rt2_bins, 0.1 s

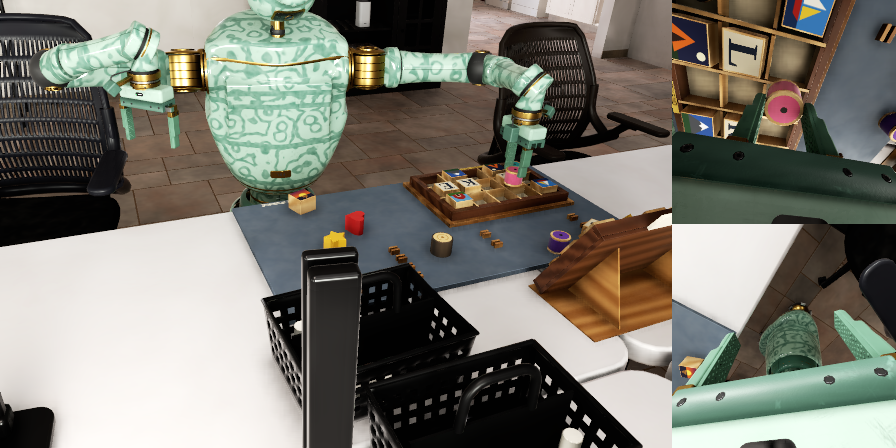R 397 -303 195, 1 -1 -100, -51 -86 0, 110. L 460 557 110, 0 -1 -100, 98 21 0, 42. Base. Camera 1687 -102 681, -86 15 -49, 16 99 3

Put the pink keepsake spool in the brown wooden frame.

0 128 128 128 128 128 128 0 127 133 127 128 128 128 180 128 128 128
